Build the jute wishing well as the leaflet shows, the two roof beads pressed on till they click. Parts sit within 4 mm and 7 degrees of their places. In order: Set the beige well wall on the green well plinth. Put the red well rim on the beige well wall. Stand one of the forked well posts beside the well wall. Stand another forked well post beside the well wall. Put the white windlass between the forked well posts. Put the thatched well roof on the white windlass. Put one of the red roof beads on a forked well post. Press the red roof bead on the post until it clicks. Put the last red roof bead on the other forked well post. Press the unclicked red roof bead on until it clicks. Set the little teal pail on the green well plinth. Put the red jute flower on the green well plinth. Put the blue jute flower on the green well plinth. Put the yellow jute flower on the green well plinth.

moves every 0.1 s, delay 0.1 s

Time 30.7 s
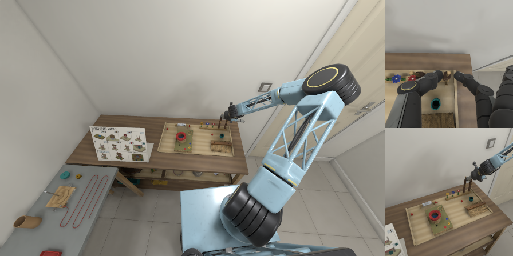C550 R580702454512579560599494488020t500477676i530624657m500520678r470624657e617562350

Rt500504500m500495500
R500499500t500504500m500495500
Rt500504500m500495500
Rt500501500m500499500
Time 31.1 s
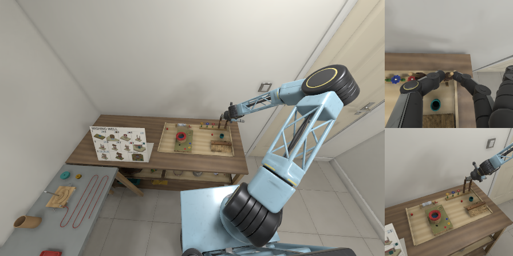C550 R580702454512579560599494488014t500480676i530624657m500517678r470624657e617562350

Rt500506497i500498501m500489495r500497503
Rt500513494i500495504m500479490r500493506
Rt500518492i500493506m500472486r500493506
Ri500492506r500492506
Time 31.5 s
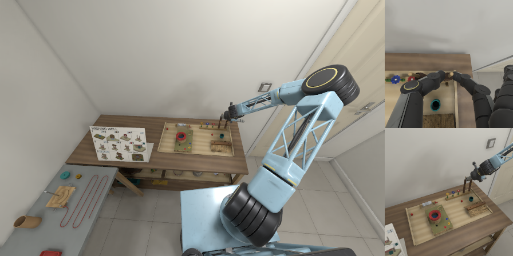C550 R580702454512579560599494488010t500481675i530620660m500515677r470619662e617562350

R500498500i500492506r500492506
R500489500t500517493i500492506r500492506e499492495
R499480498i500492505r500492505
R497475488500497500500i500492505r500492505
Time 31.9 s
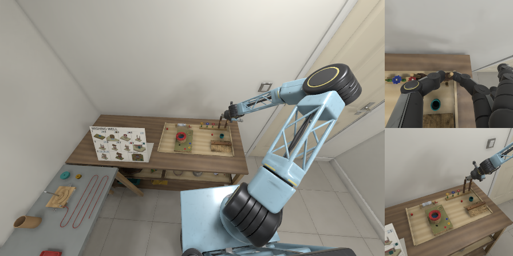C550 R580698454512579560599494488010t500481675i530611668m500514677r470610668e617559348

R492475477500493500500i500492505r500492505
R483479465500488500500i500492505r500492505
R473483459500485501500i500492505r500492504e507479471
R467488458500483500500e508484474
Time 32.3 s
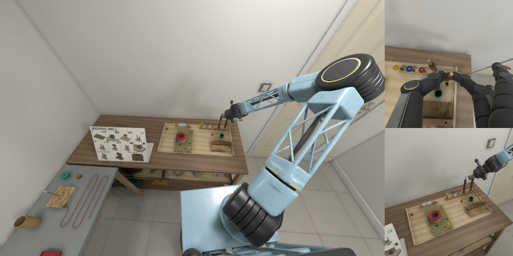C550 R573689441503579561600494503010t500481675i530601674m500514677r470601674e617549338

R463490460500481500500e506487478
R460493463499480501500i500499500r500496502e505490483
R458495467499480501500
R458497471500480501500
